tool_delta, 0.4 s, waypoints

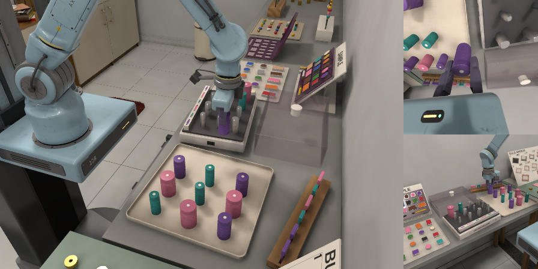R 64 477 718, 0 100 0, 27 0 96, 29. Camera 633, 0 61 79, 100 0 0

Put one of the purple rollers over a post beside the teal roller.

R487629465500500500471
